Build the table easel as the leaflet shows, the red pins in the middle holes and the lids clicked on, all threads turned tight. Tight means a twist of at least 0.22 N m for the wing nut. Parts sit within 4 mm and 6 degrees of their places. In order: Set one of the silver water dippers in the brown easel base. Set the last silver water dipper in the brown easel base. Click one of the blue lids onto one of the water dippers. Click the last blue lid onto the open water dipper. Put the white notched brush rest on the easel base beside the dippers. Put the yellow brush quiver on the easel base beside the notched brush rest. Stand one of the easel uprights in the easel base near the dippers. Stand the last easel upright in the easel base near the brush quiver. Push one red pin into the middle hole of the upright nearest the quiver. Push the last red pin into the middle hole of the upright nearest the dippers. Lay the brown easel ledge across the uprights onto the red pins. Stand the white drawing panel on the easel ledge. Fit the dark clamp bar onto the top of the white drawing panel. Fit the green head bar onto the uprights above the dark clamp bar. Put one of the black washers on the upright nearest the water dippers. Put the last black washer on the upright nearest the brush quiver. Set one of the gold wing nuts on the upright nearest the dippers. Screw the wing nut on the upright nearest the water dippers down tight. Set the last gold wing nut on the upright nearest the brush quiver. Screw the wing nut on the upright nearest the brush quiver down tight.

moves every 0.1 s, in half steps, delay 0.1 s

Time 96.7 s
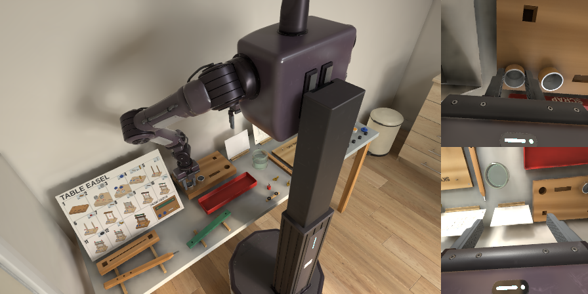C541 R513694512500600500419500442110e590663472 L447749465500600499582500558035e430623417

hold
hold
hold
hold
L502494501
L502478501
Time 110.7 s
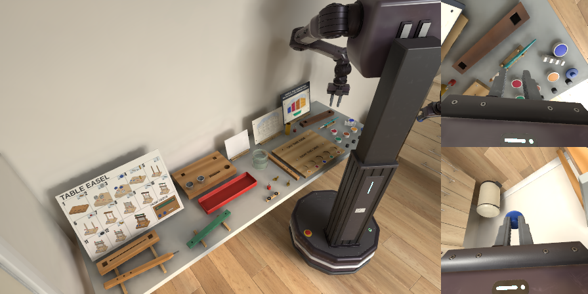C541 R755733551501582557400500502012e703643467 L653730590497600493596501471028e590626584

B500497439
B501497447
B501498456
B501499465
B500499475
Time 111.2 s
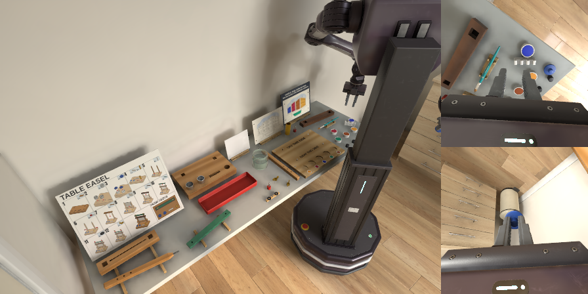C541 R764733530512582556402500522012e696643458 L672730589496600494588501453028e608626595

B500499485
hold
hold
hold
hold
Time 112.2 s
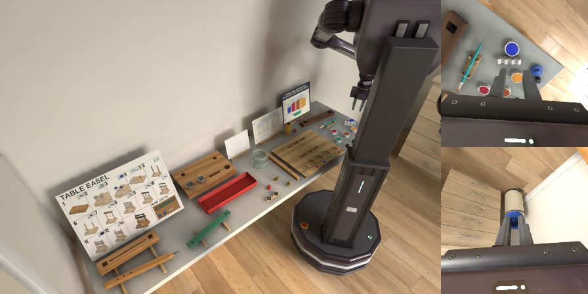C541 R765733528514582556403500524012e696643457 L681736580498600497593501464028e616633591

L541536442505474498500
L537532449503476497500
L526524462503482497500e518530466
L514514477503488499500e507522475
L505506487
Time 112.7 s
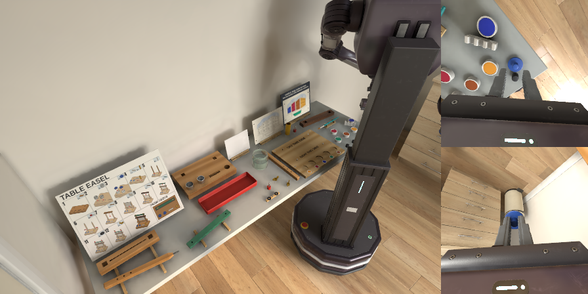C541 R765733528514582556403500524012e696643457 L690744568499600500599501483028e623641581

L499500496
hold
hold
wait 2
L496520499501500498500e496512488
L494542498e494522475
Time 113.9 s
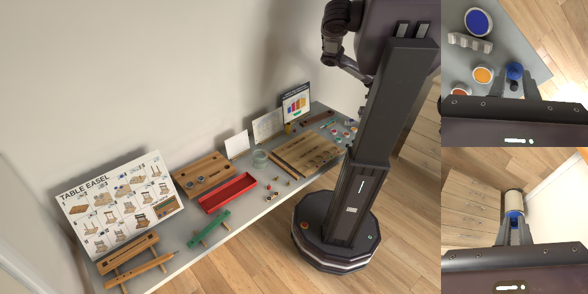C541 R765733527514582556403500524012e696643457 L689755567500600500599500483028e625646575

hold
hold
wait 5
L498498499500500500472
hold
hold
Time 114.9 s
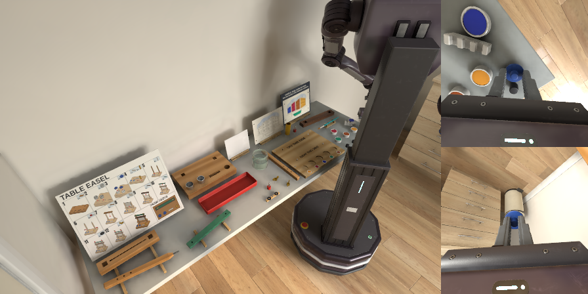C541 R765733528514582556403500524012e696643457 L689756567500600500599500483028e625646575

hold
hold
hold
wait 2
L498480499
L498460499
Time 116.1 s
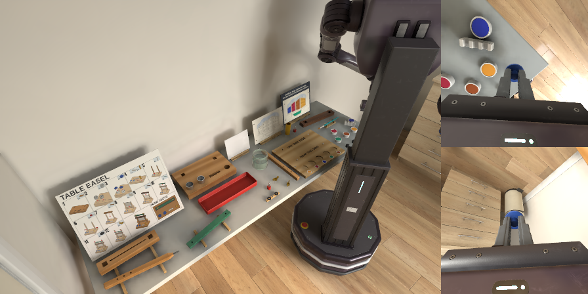C541 R765733528514582556403500524012e696643457 L689743567500600500595500468012e621643580

L497464497500530500500
L496466499500530500500
L498468499499528502500
L498480499500516500500
L499492497500504500500
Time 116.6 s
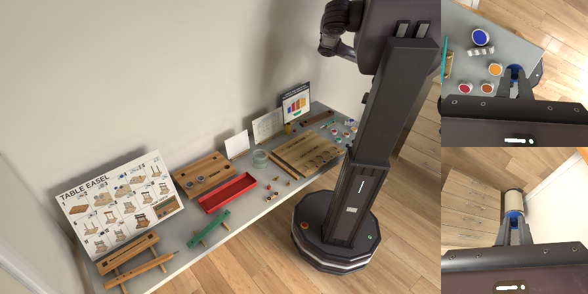C541 R765733528514582556403500524012e696643457 L689734567500600500583500444012e622637586

hold
hold
hold
B499501506
B498504515
B497507526
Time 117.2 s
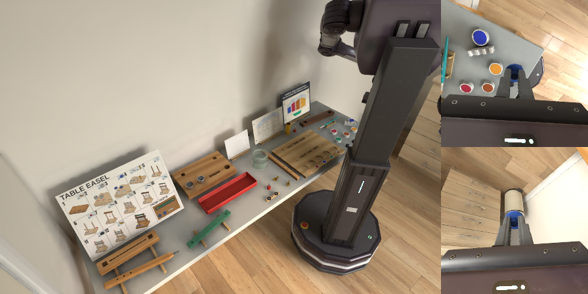C541 R765733528513582556403500524012e696643457 L689734567500600500583500444012e621637585

B496510536
B494512546
B493514554
B492516561
B491518567
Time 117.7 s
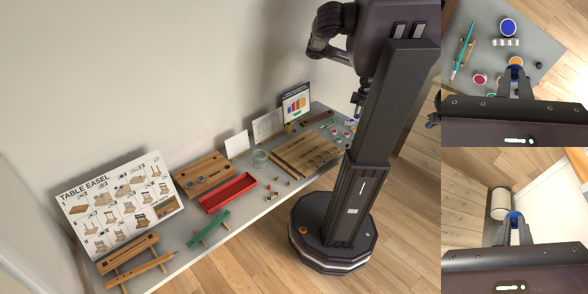C541 R751733545504582557400500506012e695643464 L669734571500600500592500460012e597637575

B490519572
B490519575
B490520577
B489520578
B489520577
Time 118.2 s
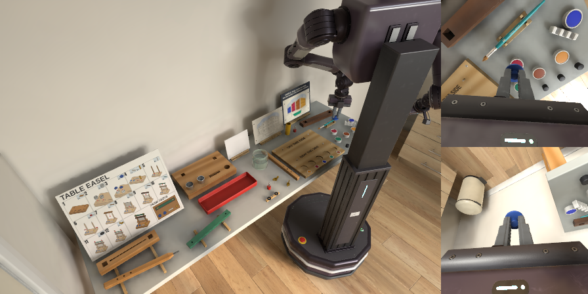C541 R723733567487582556402500478012e693643473 L638734568500600500599500487012e566637551

B490519573
B491518569
B492516564
B493515558
B494513549
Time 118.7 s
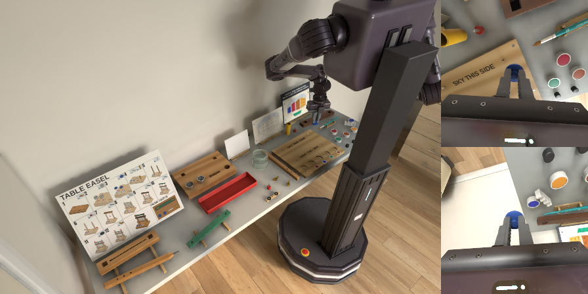C541 R693733579473582551412500453012e688643481 L610734557500600500599500514012e546637523

B495511540
B496508530
B497505520
B499502510
B500506502
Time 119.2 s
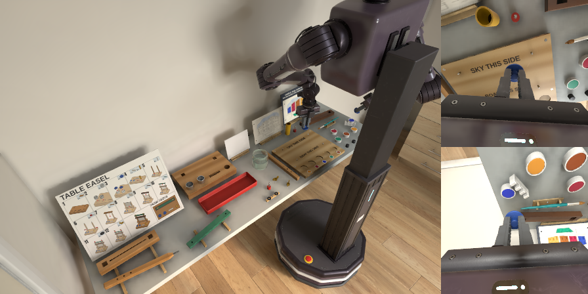C541 R677733582467582547418500442012e686643484 L598734550500600500596500526012e540637511

B501518499
B501533499
B501545500
B501552500
B501552500
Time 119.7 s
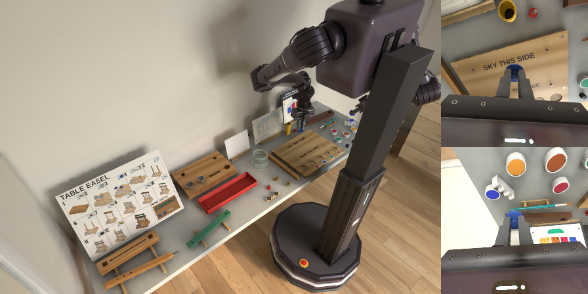C541 R665733574467582547418500442012e670643472 L585734542500600500596500526012e524637500

B501546500
B501536500
B501522500
hold
hold
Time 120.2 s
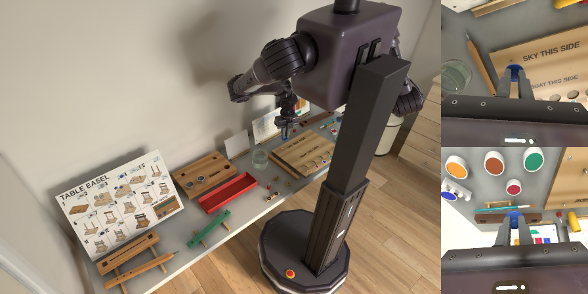C541 R647733562467582547418501442012e656643464 L568734530501600500596499526012e511637492

hold
hold
hold
hold
hold
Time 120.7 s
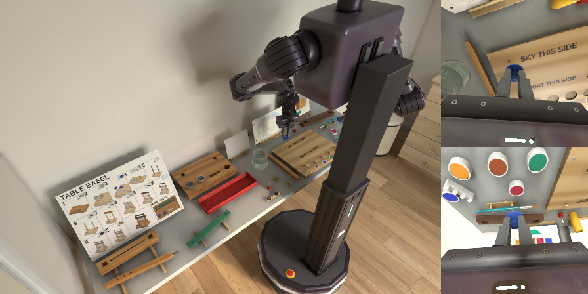C541 R649733563467582547418500442012e657643464 L569734531500600500596500526012e511637492

hold
hold
hold
L460496476500504500500
L419492453500508500500
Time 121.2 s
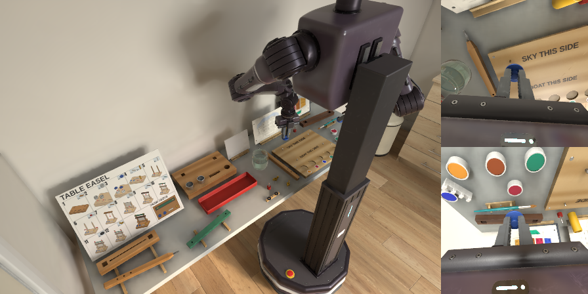C541 R649733563467582547418500442012e657643464 L568734531500600500597500526012e508637490

L403492445501510498500
L407494445500510500500e423472448
L410494448500508500500e429466448
L411492450500508500500e434466441
L412492449499510502500e439464437
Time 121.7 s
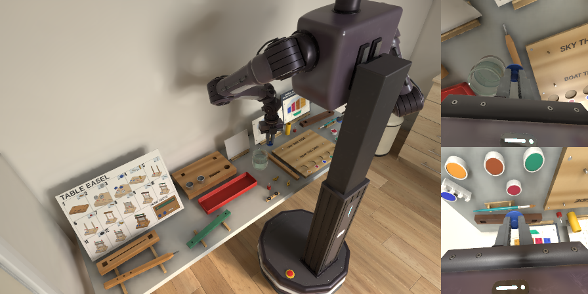C541 R648733563467582547418500442012e657643464 L542732516500600500598500517012e486629474

L412492449499510502500e446462435
L408492447500510500500e450460430
L408492447500508500500e457460428
L410492448500508500500e465458429
L410494448500510500500e471458431
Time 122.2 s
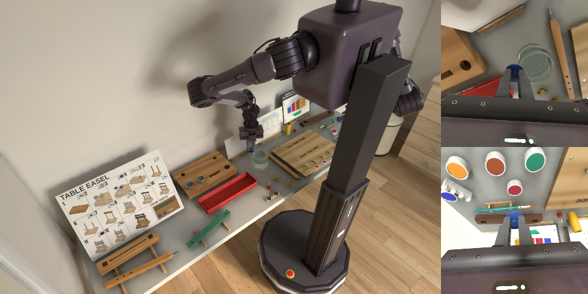C541 R648733563467582547418500442012e657643464 L517730502500600500600500508012e473618455

L410494448500510500500e477460431
L412492449500508500500e485462433
L412492449500508500500
L411492450499510502500
L409492450499510502500
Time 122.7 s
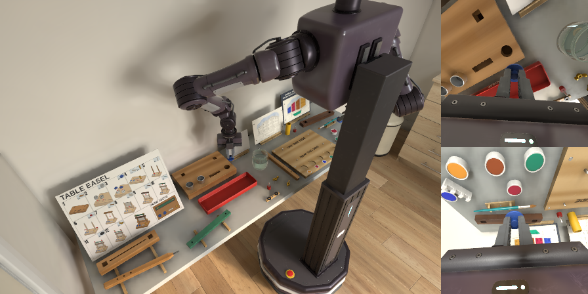C541 R648733562467582547418500442012e657643464 L494728490500600500600500500012e469609439

L410492448500508500500
L412492449500508500500
L411496450500510500500
L413504451499510502500e501486484
L415516452499508502500
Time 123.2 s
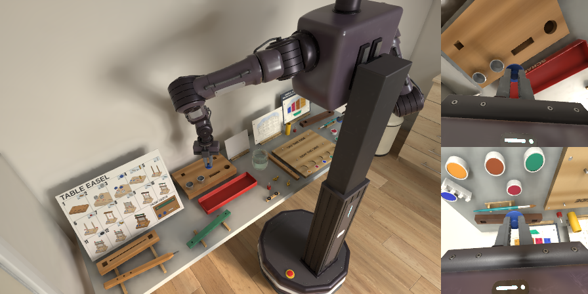C541 R648733562467582547418500442012e657643464 L466727475500600500600500490012e469601425

L422538456500508500500
L433554460500508500500
L455544472
L476526483501502503500
L492510493
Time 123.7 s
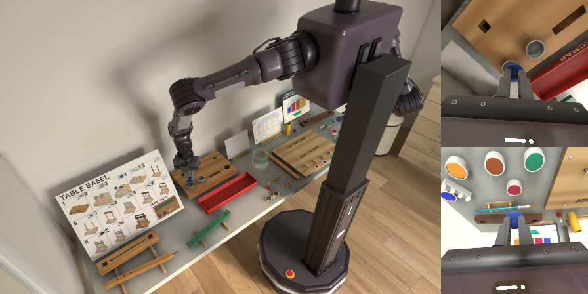C541 R648733563467582547418500442012e657643464 L448738465500600500599500484012e470606429

hold
hold
hold
hold
hold
hold
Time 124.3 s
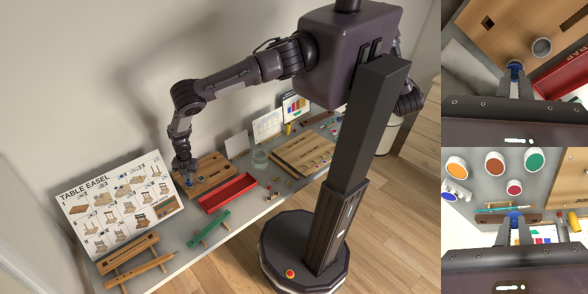C541 R648733562467582547418500442012e657643464 L447739464500600500599501484012e470606429

L504498499
hold
L504498499
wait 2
L502502501
L502506501
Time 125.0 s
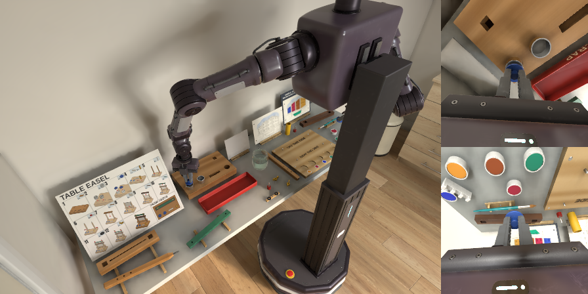C541 R648733562467582547418500442012e657643464 L448739464500600500599501484012e470607429

L502506501
L502508501
L504512501
L504514499
L503514499
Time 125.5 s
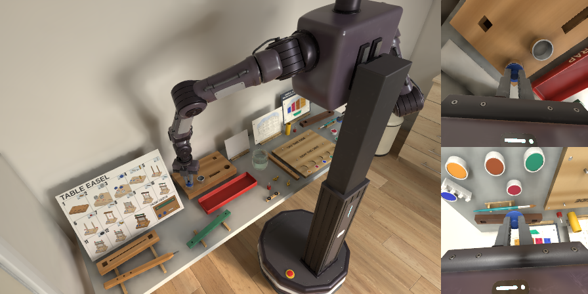C541 R648733562467582547418500442012e657643464 L448742465500600500599500484012e470608430

L503516499
L503522499
L502526501
L503526499499502497500
hold
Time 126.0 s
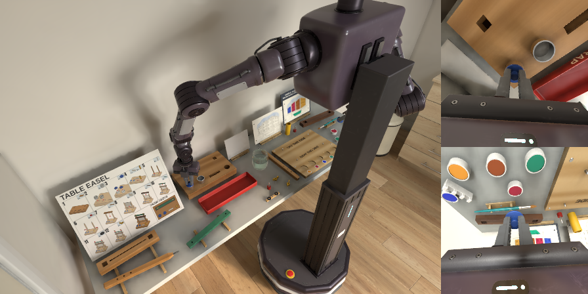C541 R649733562467582547418500442012e657643464 L448744465499600500599501484012e470611433

L503524499
hold
L503522499
L503518499
L503512499
L502506501
L502500501501500498512
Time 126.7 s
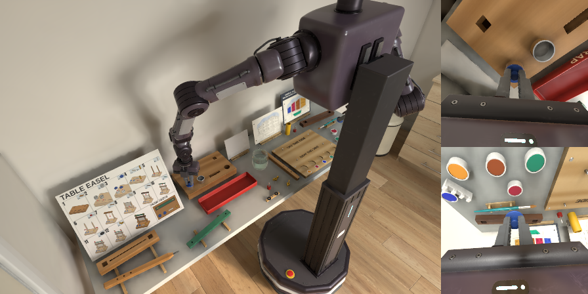C541 R648733562467582547418500442012e657643464 L448744465500600500599500484012e470610432

hold
hold
hold
hold
hold
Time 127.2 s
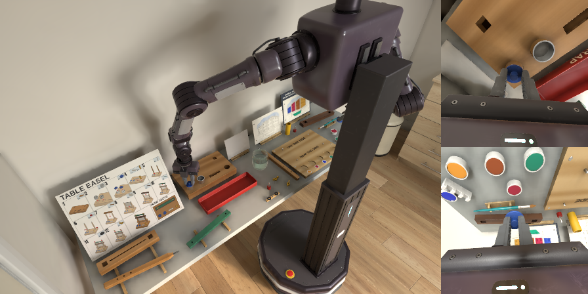C541 R648733562467582547418500442012e657643464 L448744465501600500599499484024e470610432

L503496499
L503478499
L502460501e496470482
L503452499e495466479
L504454499
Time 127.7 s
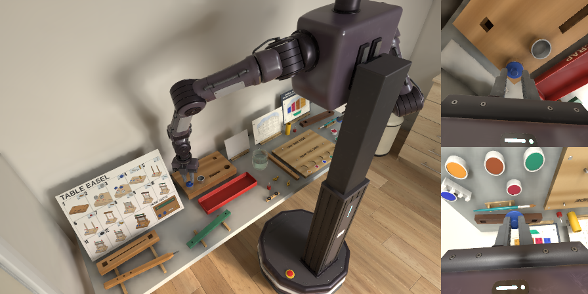C541 R648733562467582547418500442012e657643464 L448737465500600500599500484024e469605428

L504472499
L502490501
hold
hold
L541498478499490502500
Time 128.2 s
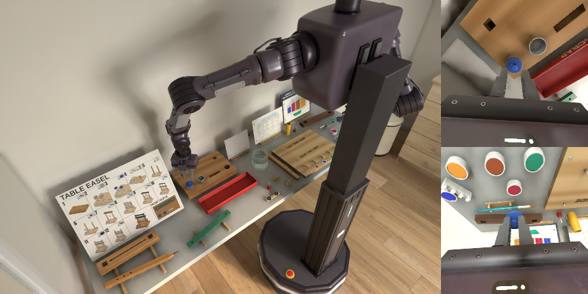C541 R648733562467582547418500442012e657643464 L448733465501600500599499484024e469603426

L581498456499478502500
L597498447500474500500
L596498448500476500500
L593500450500476500500
L591500451502474501500
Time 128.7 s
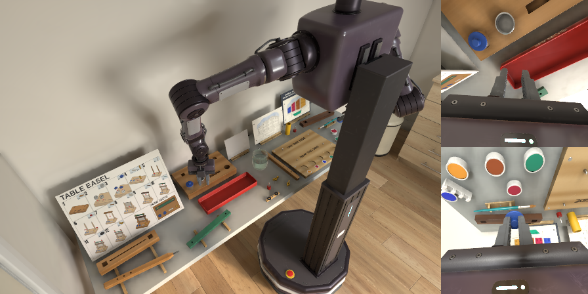C541 R648733562467582547418500442012e657643464 L469733453500600500600500504024e472600415

L590500453502474501500
L587500456500478500500
L556498473500486500500
L520498490
hold
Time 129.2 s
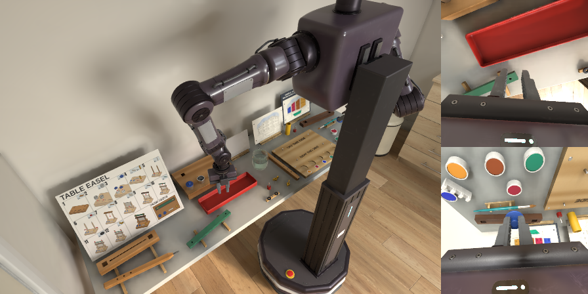C541 R648733562467582547418500442012e657644464 L488733443499600500597501523024e476597407

hold
hold
hold
B500502500
B500508500
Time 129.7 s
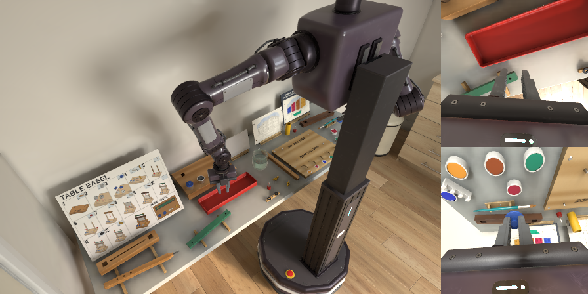C541 R648733562467582547418500442012e656644464 L488733443499600500597501522024e476597407

B500516500
B500524501
B499532501
L496502494501500498500 B499539501
B499545501
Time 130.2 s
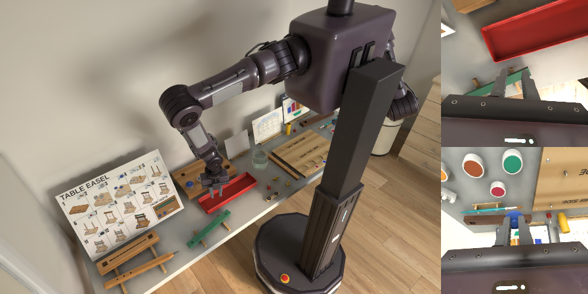C541 R638733556467582547419500442012e648643458 L479733436499600500597501522024e468597401

L499500497 B499550501
B499553501
B500556501
B500557501
B499557501
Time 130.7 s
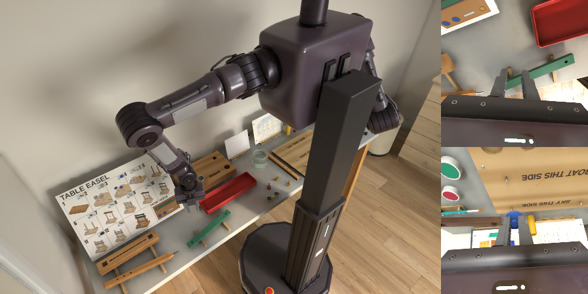C541 R614733538466582547419500442012e626643442 L455733418500600500597500523024e445597384

B499556501
B499554501
B499551501
B499547501
B499541501
